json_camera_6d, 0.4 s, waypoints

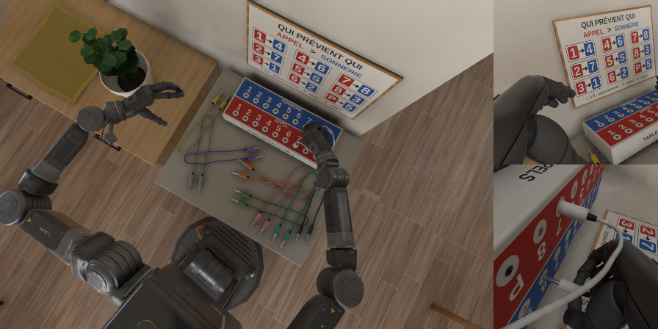R 259 -133 979, 46 -68 57, -87 -48 12, 1, tips 17 36 105, 18 58 108, 6 46 62, -10 43 56, -22 42 51. L -233 -173 859, 71 10 70, -55 71 45, 96, tips 15 12 123, 21 -106 124, 4 -106 125, -13 -107 122, -28 -104 102. Base. Camera 1050, 0 -15 -99
{"right": {"position": [0.259, -0.133, 0.979], "rotation": [-0.194, 0.549, 0.813, -0.868, -0.483, 0.119], "gripper": 0.001, "thumb": [0.017, 0.036, 0.105], "index": [0.018, 0.058, 0.108], "middle": [0.006, 0.046, 0.062], "ring": [-0.010, 0.043, 0.056], "little": [-0.022, 0.042, 0.051]}, "left": {"position": [-0.233, -0.173, 0.859], "rotation": [0.453, 0.699, -0.553, -0.545, 0.708, 0.449], "gripper": 0.096, "thumb": [0.015, 0.012, 0.123], "index": [0.021, -0.106, 0.124], "middle": [0.004, -0.106, 0.125], "ring": [-0.013, -0.107, 0.122], "little": [-0.028, -0.104, 0.102]}, "base": [0.000, 0.000, 0.000]}

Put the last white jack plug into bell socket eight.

{"right": {"position": [0.261, -0.128, 0.995], "rotation": [-0.187, 0.554, 0.811, -0.867, -0.481, 0.129], "gripper": 0.000, "thumb": [0.020, 0.050, 0.098], "index": [0.021, 0.043, 0.099], "middle": [0.006, 0.045, 0.063], "ring": [-0.010, 0.043, 0.056], "little": [-0.022, 0.042, 0.051]}, "left": {"position": [-0.233, -0.173, 0.859], "rotation": [0.451, 0.707, -0.545, -0.554, 0.700, 0.451], "gripper": 0.096, "thumb": [0.015, 0.012, 0.123], "index": [0.021, -0.106, 0.124], "middle": [0.004, -0.106, 0.125], "ring": [-0.013, -0.107, 0.122], "little": [-0.028, -0.104, 0.102]}, "base": [0.000, 0.000, 0.000]}
